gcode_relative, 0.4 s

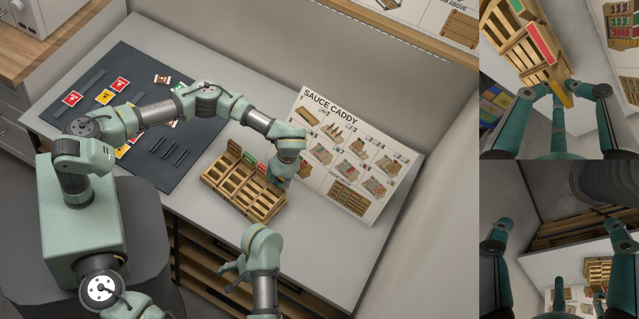R 402 -208 237, 0 0 -100, 0 100 0, 142, tips 0 -82 147, 71 41 147, -71 41 147. L 596 117 135, 0 0 -100, 82 57 0, 5, tips 0 18 146, 6 -4 145, -5 -4 146. Base. Camera 136 -645 1575, 21 51 -84, 96 -25 9

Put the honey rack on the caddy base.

T2 G91 G1 X7.0 Y2.6 Z-19.3 A-1.5 B2.0 C0.0 S18.4
